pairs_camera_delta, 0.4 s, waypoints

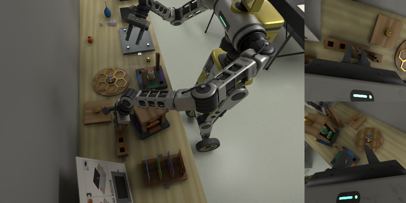R -106 -327 1060, -36 89 27, -86 -43 28, 54. L -170 102 938, -39 56 73, -19 -83 53, 20. Base. Camera 972, -1 -54 -84

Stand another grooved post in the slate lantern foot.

L: position x=+0 y=-20 z=-31 grip=-20
